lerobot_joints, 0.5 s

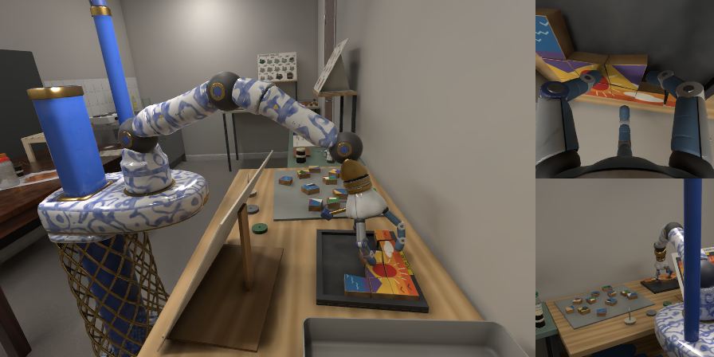R joints 15 64 -5 57 -5 39 -68, 722 -242 44, 30 -23 -93, 59 81 -1, 69, tips 0 -45 147, 37 21 146, -35 20 146. Torso joints 591. Base. Camera 530 -818 448, -10 93 -35, 99 8 -6
{"j1.pos": 14.9, "j2.pos": 63.5, "j3.pos": -5.5, "j4.pos": 56.9, "j5.pos": -4.5, "j6.pos": 39.1, "j7.pos": -67.8, "grip.pos": 49, "thumb_x.pos": 0.0, "thumb_y.pos": -45.2, "thumb_z.pos": 146.5, "index_x.pos": 36.5, "index_y.pos": 21.2, "index_z.pos": 146.2, "middle_x.pos": -35.2, "middle_y.pos": 20.0, "middle_z.pos": 146.2, "t1.pos": 590.5, "forward.pos": 0.0, "left.pos": 0.0, "turn_left.pos": 0.0}

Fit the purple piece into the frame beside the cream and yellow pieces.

{"j1.pos": 7.1, "j2.pos": 60.7, "j3.pos": -12.7, "j4.pos": 57.7, "j5.pos": -1.4, "j6.pos": 44.3, "j7.pos": -58.4, "grip.pos": 45, "thumb_x.pos": 0.0, "thumb_y.pos": -43.4, "thumb_z.pos": 146.6, "index_x.pos": 35.4, "index_y.pos": 20.1, "index_z.pos": 146.2, "middle_x.pos": -35.6, "middle_y.pos": 20.5, "middle_z.pos": 147.2, "t1.pos": 589.1, "forward.pos": 0.0, "left.pos": -0.1, "turn_left.pos": 0.0}
